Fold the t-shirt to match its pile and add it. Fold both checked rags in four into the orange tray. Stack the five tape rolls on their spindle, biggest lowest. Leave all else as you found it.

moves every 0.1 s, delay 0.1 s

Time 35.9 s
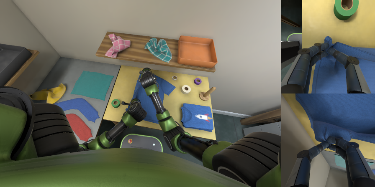C563 R502674379474587542469533411000t500494642i512507644m488507644e545650262 L480685314466594508522500598000t500507642i512494644m488495644e428650242

R519512495495508508500 L507502497501505505500
R518513496494508508500 L507502497501505505500
R517513497494508508500 L507502497502505504500
R517514497494508508500 L507503497502505504500
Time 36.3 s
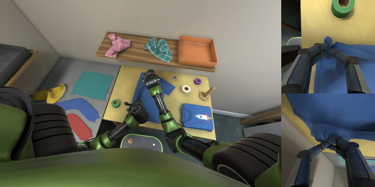C563 R508678377470587539458525413000t500494642i512507644m488507644e547650261 L482686314461591511527500596000t500507642i512494644m488495644e428651244

R516515497494507508500 L506503498501504504500
R515515497494507508500 L506503498501504504500
R512513497495506507500 L505503498501503504500
R509511497496505505500 L504502498501503503500
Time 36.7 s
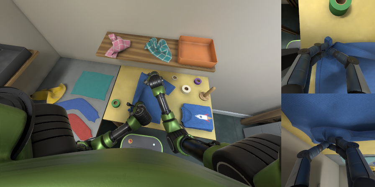C563 R512683377465586536449515415000t500494642i512507644m488508644e548650260 L484687313457589515532500595000t500507642i512494644m488495644e429651245

R506508498497504504500
hold
L500500499
hold
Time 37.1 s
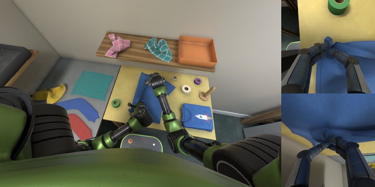C563 R514685376463586535446511417000t500494642i512507644m488508644e549650260 L484687313456588516533500594000t500507642i512494644m488495644e429651246

hold
R499497499501499499500 L499499499
R497495499501498498500 L498498499500499499500
R493492499502497497500 L496497500500498498500
R490489500503496496500 L494496500499497497500
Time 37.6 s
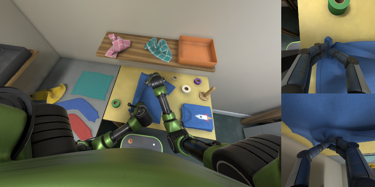C563 R513684376464586535447512416000t500494642i512507644m488508644e548650260 L484687313457589515532500595000t500507642i512494644m488495644e428651245

R487486501505494494500 L492495501499496496500
R484484501506493493500 L491494501498495495500
R482483501506492492500 L490494501498494494500
R480483501506492492500 L490494501498494494500
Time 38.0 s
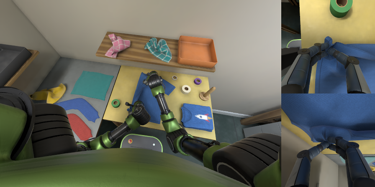C563 R509680377468587538455521413000t500494642i512507644m488507644e547650261 L481686314461591511528500596000t500507642i512494644m488495644e428650244

R479484501507492491500 L490496501499494494500
R479486502507492491500 L490497501499494494500
R478487502506491491500 L490498501499494494500
R477489503505490492500 L490499501499494494500
